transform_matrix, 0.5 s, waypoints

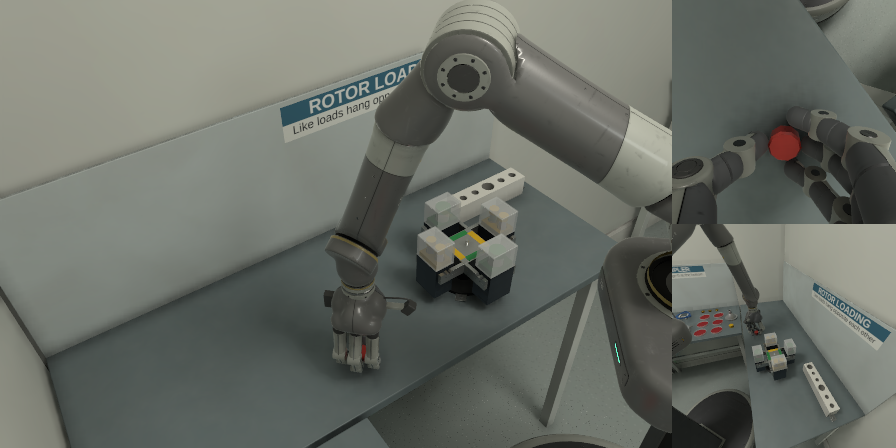R 543 -85 35, 0 0 -100, 7 100 0, 32, tips 0 -28 176, 30 11 178, 0 27 178, -30 11 178. Base. Camera 412 621 980, 17 -74 -65, -98 -17 -6
matrix: -0.998 0.065 0.001 0.543 0.065 0.998 0.002 -0.085 -0.001 0.002 -1.000 0.035; gripper: 0.032; thumb: 0.000 -0.028 0.176; index: 0.030 0.011 0.178; middle: 0.000 0.027 0.178; ring: -0.030 0.011 0.178
base: 0.000 0.000 0.000

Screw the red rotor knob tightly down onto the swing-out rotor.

gripper: 0.013; thumb: 0.000 -0.016 0.172; index: 0.030 0.004 0.176; middle: 0.000 0.020 0.176; ring: -0.030 0.005 0.176
